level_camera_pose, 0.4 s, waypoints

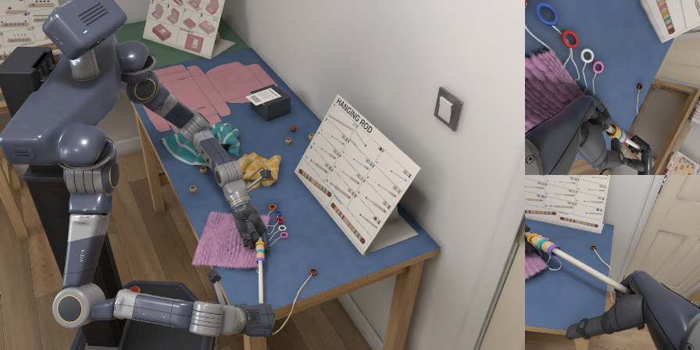R -37 1175 863, -1 91 43, 98 -7 16, 36, tips 60 -13 115, 21 42 62, 5 33 87, -10 37 59, -15 24 69. L -31 1111 1061, 15 0 -99, -39 -92 -6, 20, tips 17 -22 107, 17 -72 108, 7 -44 72, -10 -40 64, -21 -39 58. Base. Camera 1953, -1 63 78, 100 2 0
R491794466499591543598493516036t500500500i500500500m500500500r500500500l500500500 L492778515515500401461408494020t500500500i500500500m500500500r500500500l500500500 B500500500

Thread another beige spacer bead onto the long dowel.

R491794466499590543598493516036t500500501m500500501r499503498l502500499 L493778519515500401461408494020m500500501r500500502l500500502
